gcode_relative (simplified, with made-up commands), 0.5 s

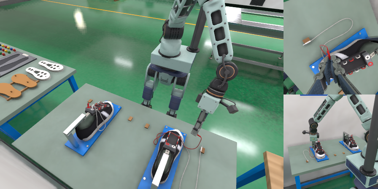R 492 286 153, 38 -5 -92, 89 -25 38, 4. Base. Camera 892 206 698, -64 -30 -71, -44 90 2

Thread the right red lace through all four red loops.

G91 G1 X20.4 Y-60.1 Z-26.0 A-3.1 B-2.3 C12.1 S0.0
